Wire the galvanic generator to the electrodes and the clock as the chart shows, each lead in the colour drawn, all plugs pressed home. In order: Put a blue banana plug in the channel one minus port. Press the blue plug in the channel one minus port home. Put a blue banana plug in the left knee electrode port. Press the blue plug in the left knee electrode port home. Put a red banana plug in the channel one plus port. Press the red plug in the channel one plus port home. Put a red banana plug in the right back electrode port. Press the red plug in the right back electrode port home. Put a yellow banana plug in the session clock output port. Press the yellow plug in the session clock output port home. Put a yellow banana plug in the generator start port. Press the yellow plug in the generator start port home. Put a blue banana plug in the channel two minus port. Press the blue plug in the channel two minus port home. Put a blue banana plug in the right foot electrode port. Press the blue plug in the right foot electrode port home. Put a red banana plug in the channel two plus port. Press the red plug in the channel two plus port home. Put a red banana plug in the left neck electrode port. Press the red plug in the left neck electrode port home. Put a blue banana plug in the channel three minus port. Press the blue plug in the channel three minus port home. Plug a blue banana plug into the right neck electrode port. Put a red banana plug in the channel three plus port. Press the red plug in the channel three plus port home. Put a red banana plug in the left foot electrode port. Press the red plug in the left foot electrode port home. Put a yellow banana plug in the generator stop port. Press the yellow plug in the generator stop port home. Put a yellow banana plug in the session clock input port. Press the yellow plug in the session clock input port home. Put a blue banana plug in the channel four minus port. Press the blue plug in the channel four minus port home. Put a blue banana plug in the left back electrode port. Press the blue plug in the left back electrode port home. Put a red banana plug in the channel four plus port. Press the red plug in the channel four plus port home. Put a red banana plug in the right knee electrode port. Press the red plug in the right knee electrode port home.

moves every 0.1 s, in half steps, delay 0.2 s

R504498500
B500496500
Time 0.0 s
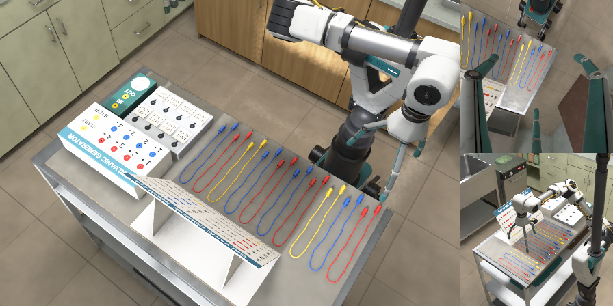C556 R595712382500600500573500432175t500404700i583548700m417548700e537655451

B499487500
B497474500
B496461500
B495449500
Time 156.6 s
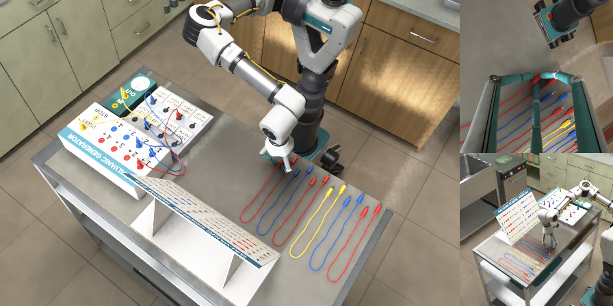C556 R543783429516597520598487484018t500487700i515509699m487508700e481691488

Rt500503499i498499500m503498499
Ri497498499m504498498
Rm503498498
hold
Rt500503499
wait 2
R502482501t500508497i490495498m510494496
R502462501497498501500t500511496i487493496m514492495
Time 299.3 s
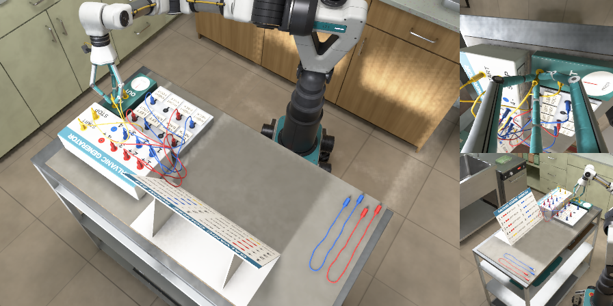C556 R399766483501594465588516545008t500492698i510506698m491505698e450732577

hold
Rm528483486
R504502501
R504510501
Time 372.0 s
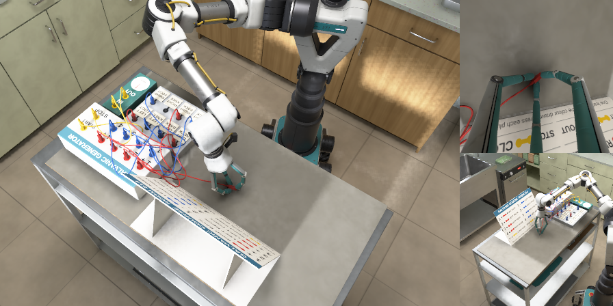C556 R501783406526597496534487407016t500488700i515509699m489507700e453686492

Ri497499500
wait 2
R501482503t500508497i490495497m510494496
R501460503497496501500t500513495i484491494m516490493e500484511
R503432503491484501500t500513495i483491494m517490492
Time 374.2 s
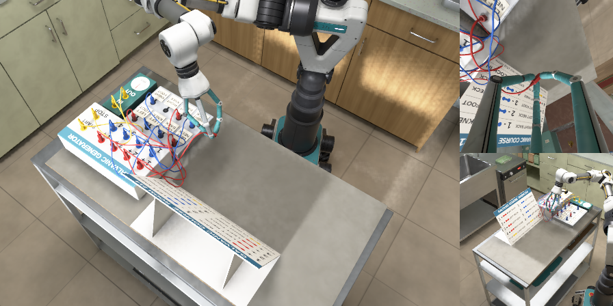C556 R484737429526591469592467481011t500490698i513508699m491506699e440695536

R441492582477462515500
R441492582478462517500i478488490m520488491
R441494582478462517500
R441494584478462517500e519592572
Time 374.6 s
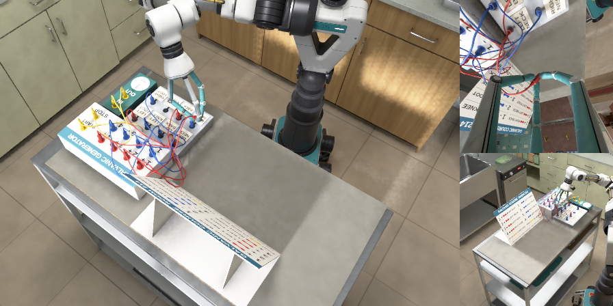C556 R474736441526589463596473504011t500490698i513508699m491506699e440706548

R443494585478462517500e522590569
R443494583477462519500e526578564
R441496582477464521500
R441496584477464521500e534562565
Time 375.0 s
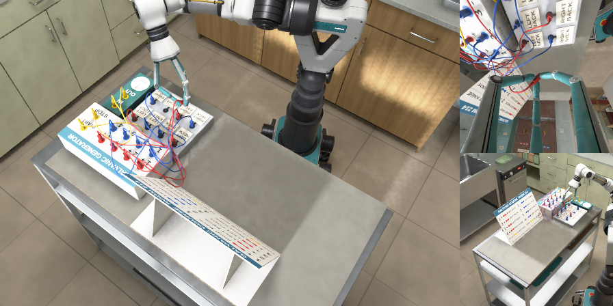C556 R463735455527586456595485529011t500490698i513508699m491506699e443721561

R441502584477466521500e538558562
R445518579479466522500e543548571
R449536574478466523500
R459558561478466523500
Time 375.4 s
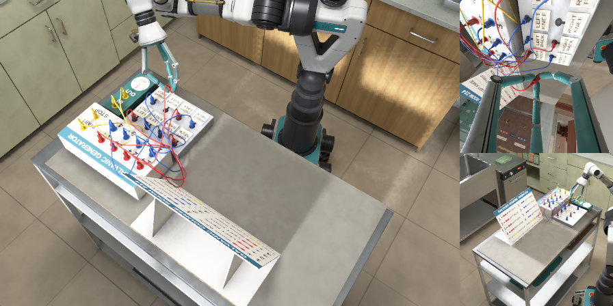C556 R453735469527582449587502550011t500490698i513508699m491506699e448733573

R468576548477466525500
R482590529478468523500e558574544
R493598519480472522500e558570538
R499596508488482515500e551560529
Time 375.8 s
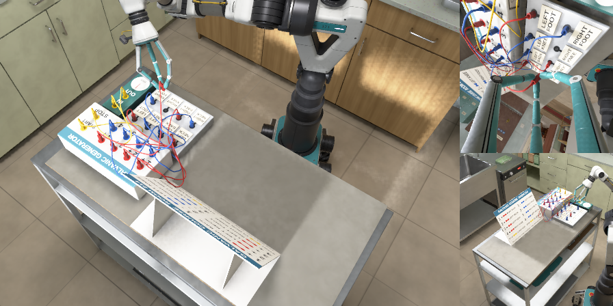C556 R445748479526578443571524566011t500490698i513508699m491506699e460746586

R501588503
R502558501
hold
hold
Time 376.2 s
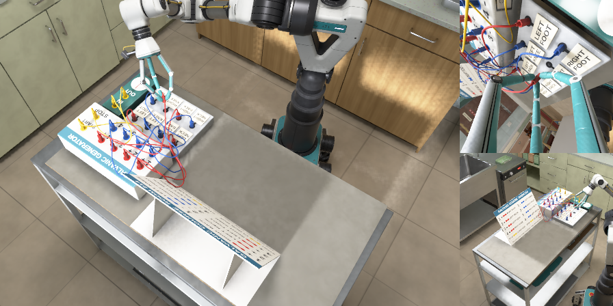C556 R444762480527576441564532570011t500490698i513508699m491506699e466754589

hold
hold
Rt500513496i477488490m520489492
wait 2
R504510501494500498500
R504520501493500497500
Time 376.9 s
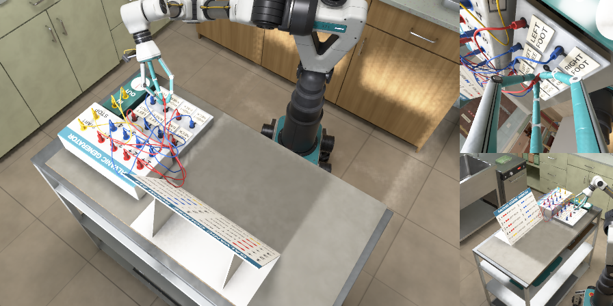C556 R444764480526576441564532570011t500490698i513508699m491506699e467754591

R503524503493500497500
R501518503
R502512501
R502508501e505510498
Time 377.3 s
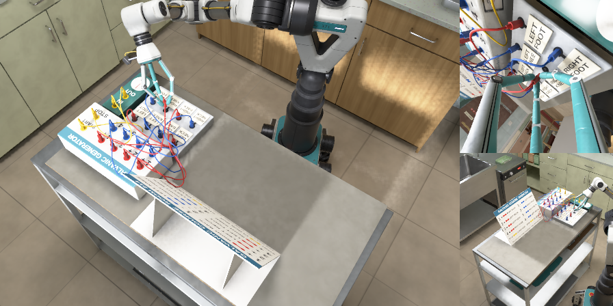C556 R444767480527574439565533569011t500490698i513508699m491506699e470757592

R504510501
R504514501
R504514501
Rt501516494i475488488m523488490
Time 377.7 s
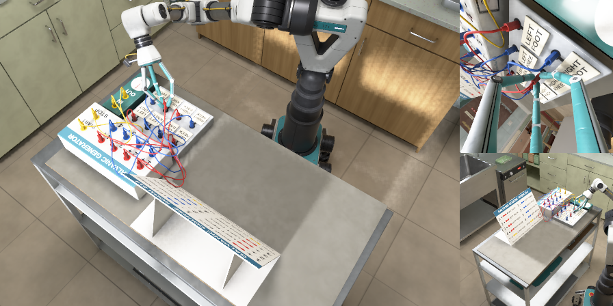C556 R444769480527574438565533568011t500490698i513507699m491506699e471758592

Rt501519493i473487487m526487488
Rt501521492i471485486m529485486
hold
hold
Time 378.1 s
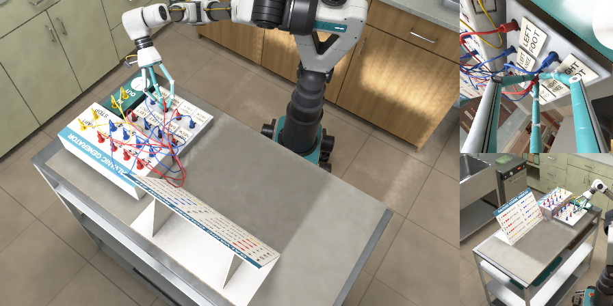C556 R444771480527574438565534568009t500490698i511506697m491505699e472758592

R504508500
R504516500
R504518500
Rt500516494i478489490m522489490
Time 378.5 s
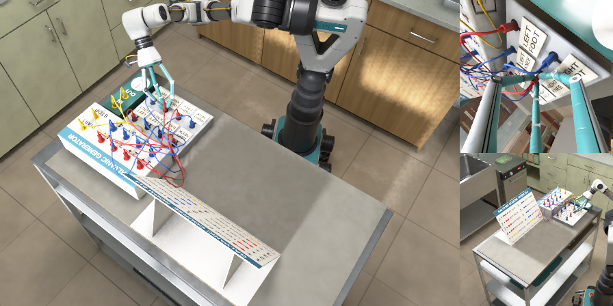C556 R444771480527574438565534568009t500490698i511506697m491504699e472758592

R503506497t500506498i493497497m508497497
R503498497t500500499i501501500m500501500
R503494497t500499500i503502500m500501500
R505492498500500500500t500499500m500501500
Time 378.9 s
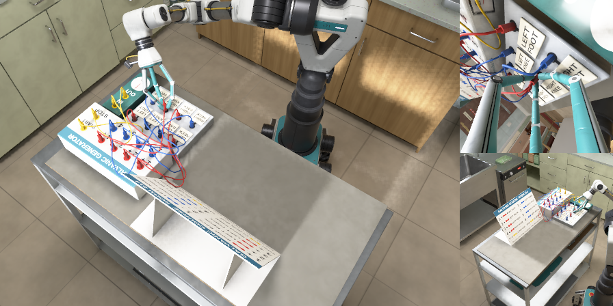C556 R444772480527574438564534569009t500489699i510505697m490504699e472758593

R505490498511500504500t500499500i503502501m499501500e482486491
R506486496523500511500t500499500e462464483
R505482493533500515500i502501500
R506478491535500516500t500499500i501500500m499501500
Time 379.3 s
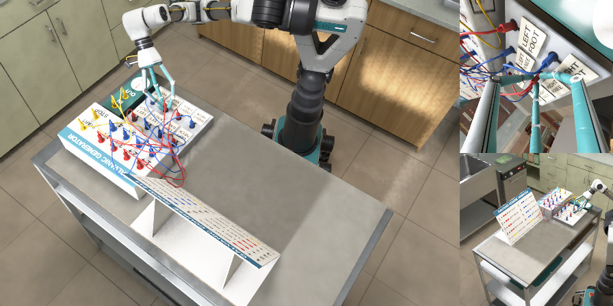C556 R444771480526577441564532570015t500486699i513507698m488506699e469755591

R506476491535500516500t500498500i500500501m498502500
R507474492536500517500t500497500m498502500
R507474492536500517500t500498501i500501501m498502500
R507474492536500517500
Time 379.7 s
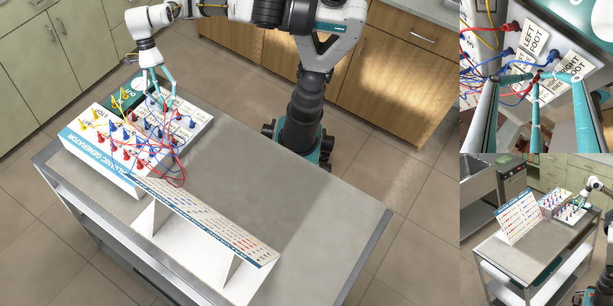C556 R444769480519588456562524575018t500485699i515508698m487507699e461746588

R506482491536500517500e451420446
R505488493535500516500t500499500e458426449
R506494496526500510500
hold
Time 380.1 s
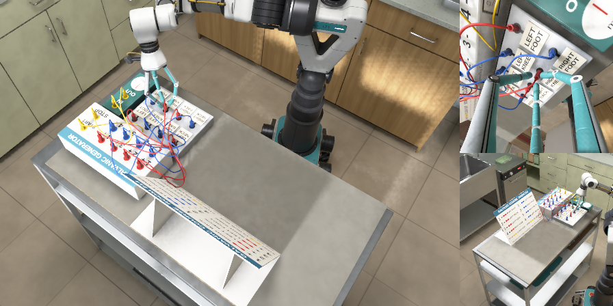C556 R444766480510597477560513579021t500483700i514508699m485509699e451733579

hold
hold
hold
hold
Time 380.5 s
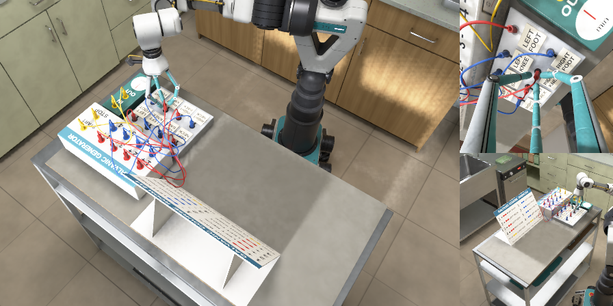C556 R444765480505599488560506580022t500482700i514508699m485509699e447726574

hold
R502498501
R502500501
hold
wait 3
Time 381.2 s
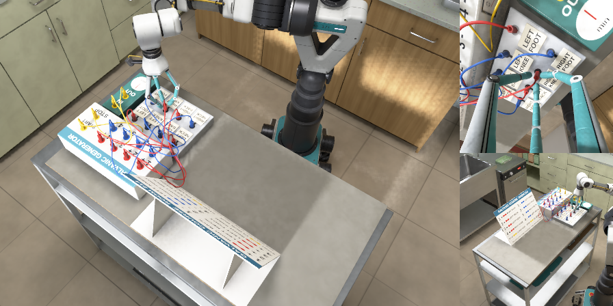C556 R444766480506599488560506580022t500482700i514508699m485509699e447726574

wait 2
R504498501t500505500i497498500m504498500
R506498500
Rt500505500i497498500m504498500
Rt500505500i497498500m504498500
Rt500505500i497498500m504498500
Rt500505500i497498500m504498500
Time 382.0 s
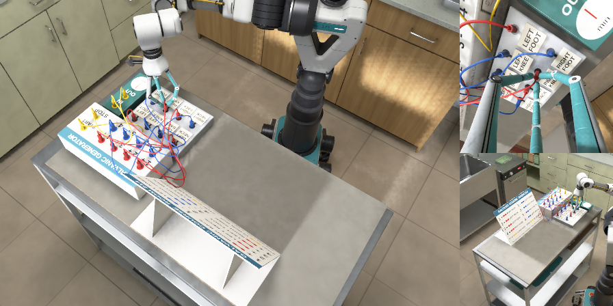C556 R445766479506599488560506580012t500488700i511506699m489506699e448726574

Rt500500499i497498500m504497500
Ri501500500m504497500
R501498503t500505498i496498498m503498498
Rt500510498i492496497m507496497
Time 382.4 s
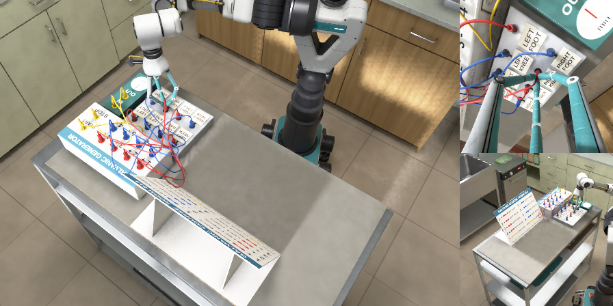C556 R445766479506599488560506580006t500491700i509505699m493505700e448726574

Rt500507499i494497498m504498498
hold
R502508501m505496498
R501518503t500505498i495497498
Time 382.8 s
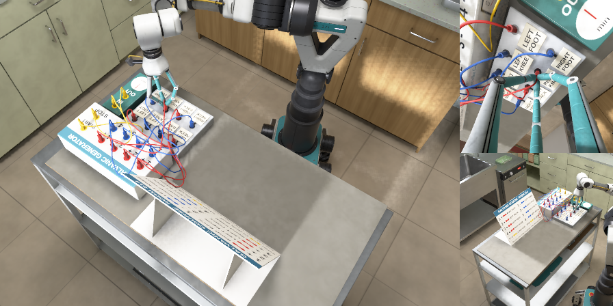C556 R444766480506599488560506580003t500493699i507505698m494504699e448726574

R501528503t500506498i494496498m506495497
R501534503t500507498m507495497
R502530501i494496499m508495497
hold
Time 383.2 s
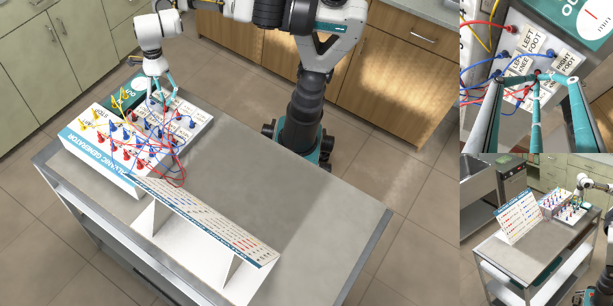C556 R444768480505599488560507580003t500493699i507504697m494504699e448726575

hold
R502514501
R504506501t500503498i497498500m504498498
R504502501t500496499i504502501m497502500
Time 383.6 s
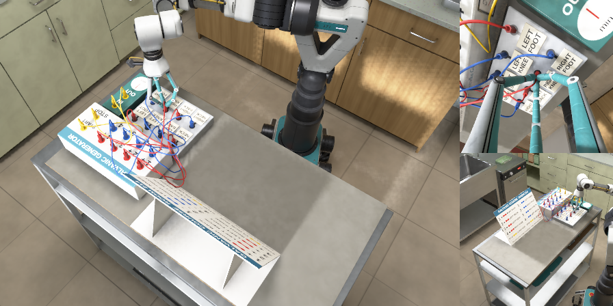C556 R444768480505599487560507580003t500492699i507504697m493503698e448726575

R504498501t500491500i508504502m492505501
R504494500t500491501i509505503m491506502
R504488500i507504502
R504468500e497502492
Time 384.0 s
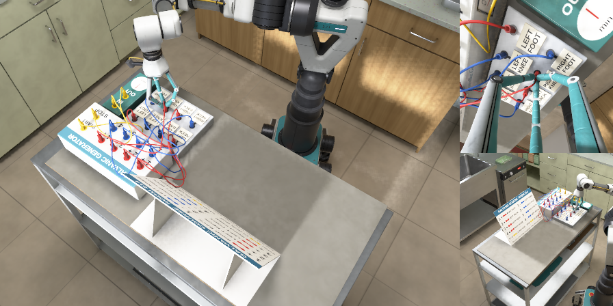C556 R444768480506599488560506580014t500486699i511507698m489506699e448726575

R504444501i501500500
R503414503494504498500i499500500e493484486
R505394504491512496500t500497500i502501500m498501500e494474493
R510378502489524496500t500492500i507504500m493504500
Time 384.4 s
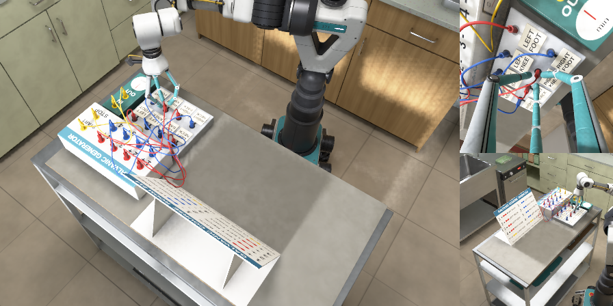C556 R444764479506599488560506580023t500482700i516509700m485509700e447726573

R521372496489536496500t500490500i509505500m491505500
R545380485490542494500i507504500
R564396474490544494500
R574426471495538496500t500499500
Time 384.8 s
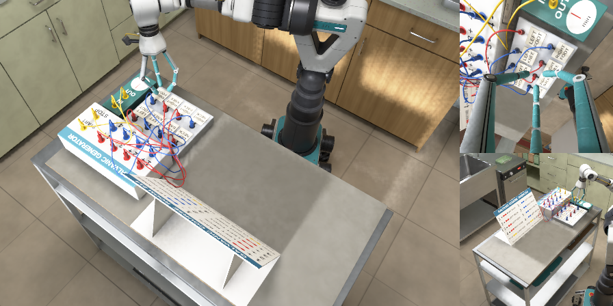C556 R445744479506598481569510572037t500475700i522512700m479512700e446721571

R571454472500532500500
R567472473506526502500
R564480474507524503500
R564482474507524503500
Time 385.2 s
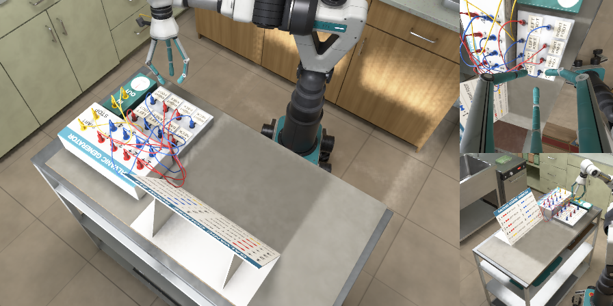C556 R456730474502597476584511553045t500471700i525514700m475514700e443715563

R564486474507524503500
R562486473507524503500
R565486472507524503500
R573486469509522506500
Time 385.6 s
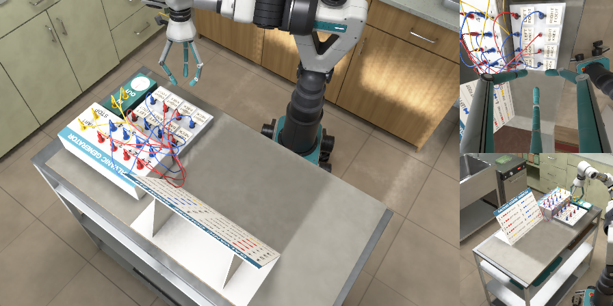C556 R468727469496598481592511538045t500471700i525514700m475514700e440705550

R575486468510522508500
R556490477
R530494488
hold
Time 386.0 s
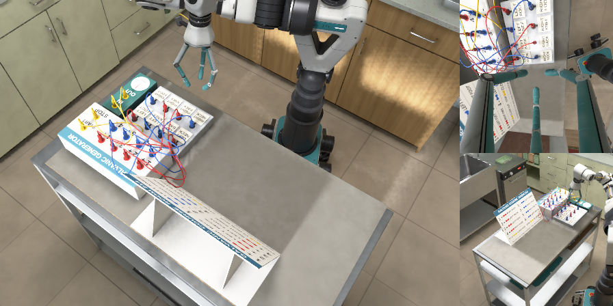C556 R478725464491599487595512527045t500471700i525514700m475514700e440699539

hold
hold
hold
hold
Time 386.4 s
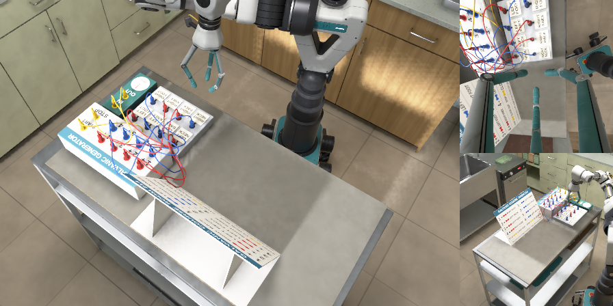C556 R481725463489599488596513525045t500471700i525514700m475514700e440696535

hold
hold
hold
hold
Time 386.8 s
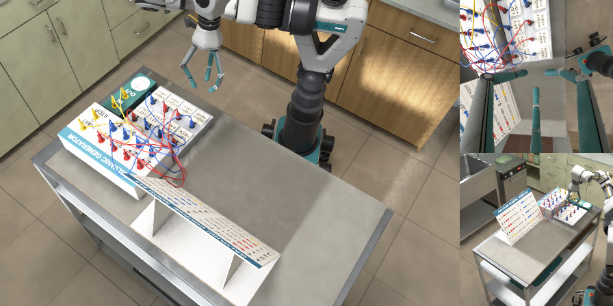C556 R481725463490599488596513525045t500471700i525514700m475514700e440696535

hold
hold
hold
hold
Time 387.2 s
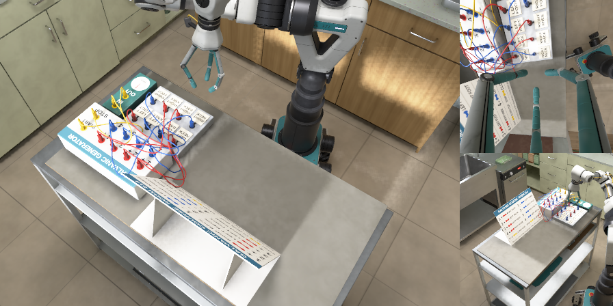C556 R481725463490599488596513525045t500471700i525514700m475514700e440696535

done
